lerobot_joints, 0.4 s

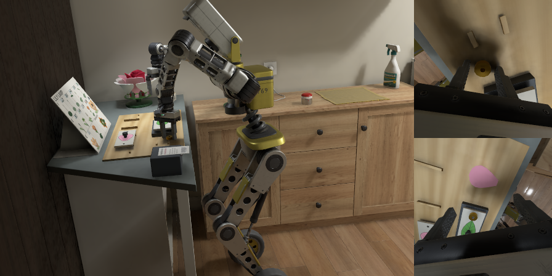R joints 129 84 -108 122 -75 106 107, 317 -358 160, 0 0 -100, -93 -37 0, 110. L joints 133 -9 -135 107 -44 40 120, 338 -23 25, 0 0 -100, 71 -70 0, 47. Torso joints 353. Base. Camera 534 1754 645, -19 -92 -34, -97 23 -7
{"right_j1.pos": 129.3, "right_j2.pos": 84.3, "right_j3.pos": -107.6, "right_j4.pos": 121.8, "right_j5.pos": -75.1, "right_j6.pos": 106.3, "right_j7.pos": 107.1, "right_grip.pos": 100, "left_j1.pos": 132.8, "left_j2.pos": -8.7, "left_j3.pos": -135.1, "left_j4.pos": 107.4, "left_j5.pos": -43.8, "left_j6.pos": 39.9, "left_j7.pos": 120.4, "left_grip.pos": 43, "t1.pos": 353.4, "forward.pos": 0.0, "left.pos": 0.0, "turn_left.pos": 0.0}

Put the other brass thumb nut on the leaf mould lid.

{"right_j1.pos": 129.3, "right_j2.pos": 84.3, "right_j3.pos": -107.6, "right_j4.pos": 121.8, "right_j5.pos": -75.1, "right_j6.pos": 106.3, "right_j7.pos": 107.1, "right_grip.pos": 100, "left_j1.pos": 132.8, "left_j2.pos": -8.7, "left_j3.pos": -135.1, "left_j4.pos": 107.4, "left_j5.pos": -43.7, "left_j6.pos": 39.9, "left_j7.pos": 120.3, "left_grip.pos": 0, "t1.pos": 353.4, "forward.pos": 0.0, "left.pos": 0.0, "turn_left.pos": 0.0}
